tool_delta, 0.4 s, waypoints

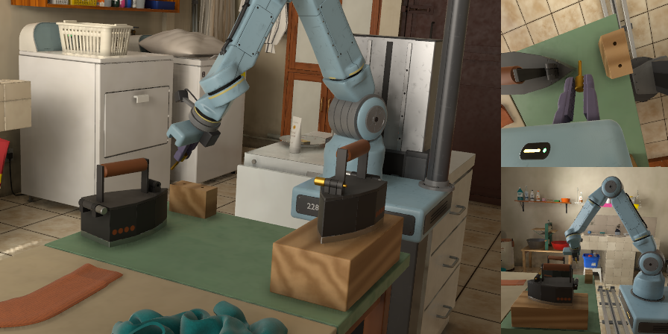R -125 309 1457, -42 84 36, 58 -6 81, 13. Base. Camera 467, 1 22 97, 100 -6 0

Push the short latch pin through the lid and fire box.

R443457465495549506487 B500500500
